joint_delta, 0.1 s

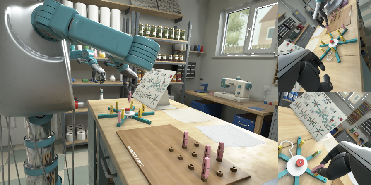R joints 66 49 -81 134 33 -89 82, 403 -160 155, 1 0 -100, 100 0 1, 0, tips 15 37 124, 17 58 125, 7 44 63. L joints 52 60 -61 126 70 -59 0, 377 164 153, 0 0 -100, -50 87 0, 6, tips 17 -31 107, 18 -62 108, 6 -44 74. Torso joints 432. Base. Camera -95 -855 316, 62 76 -19, 78 -62 5

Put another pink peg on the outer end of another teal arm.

R504372488453482445520500t503515495i502485494m500501499 L499500500499500502499501t500500500i500500500m500500500 T501 B500500500
